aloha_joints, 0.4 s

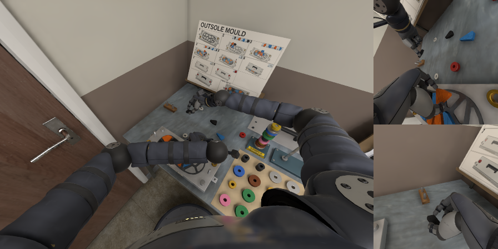R joints 59 49 -77 89 63 -31 56, 625 -163 94, 2 54 -84, 100 -1 2, 10, tips 16 30 124, 16 65 126, 7 44 64, -10 42 57, -22 41 52. L joints 57 -9 -95 95 16 -110 74, 399 -123 72, 11 36 -93, -97 25 -2, 22, tips 15 -21 124, 15 -70 125, 6 -44 65, -10 -42 57, -22 -41 52. Torso joints 726. Base. Head -14 52. Camera 123 -19 630, 60 -15 -79, -25 -97 0
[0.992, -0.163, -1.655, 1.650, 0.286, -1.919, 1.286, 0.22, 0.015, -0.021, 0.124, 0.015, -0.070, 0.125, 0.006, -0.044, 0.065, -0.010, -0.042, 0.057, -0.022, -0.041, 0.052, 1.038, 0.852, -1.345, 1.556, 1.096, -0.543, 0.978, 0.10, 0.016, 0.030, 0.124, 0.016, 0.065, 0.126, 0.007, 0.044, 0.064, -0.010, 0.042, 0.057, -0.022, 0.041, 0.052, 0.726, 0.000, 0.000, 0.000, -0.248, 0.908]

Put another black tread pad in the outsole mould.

[0.956, -0.184, -1.652, 1.620, 0.268, -1.962, 1.344, 0.06, 0.016, -0.027, 0.123, 0.016, -0.063, 0.124, 0.006, -0.044, 0.065, -0.010, -0.041, 0.058, -0.021, -0.041, 0.053, 1.039, 0.850, -1.345, 1.552, 1.098, -0.542, 0.975, 0.00, 0.016, 0.035, 0.123, 0.016, 0.058, 0.124, 0.007, 0.044, 0.065, -0.011, 0.042, 0.057, -0.021, 0.041, 0.052, 0.726, 0.000, 0.000, 0.000, -0.247, 0.908]
